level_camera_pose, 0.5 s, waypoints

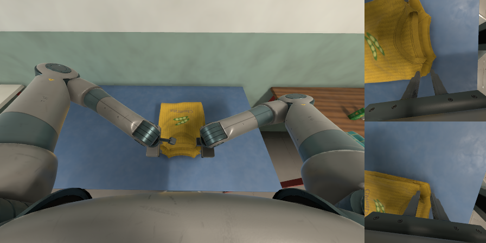R 105 619 248, 0 98 22, 1 22 -98, 34. L -120 619 249, 0 98 21, 1 21 -98, 34. Base. Head 0 56. Camera 713, 0 83 56, 100 0 0
R526655312500598522501522402034 L470655312500598521501521402034 B500500500 E500500

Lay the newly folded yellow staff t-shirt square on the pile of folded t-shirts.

R528650308500600507501507400034 L469649307500600507501507400034 E501500
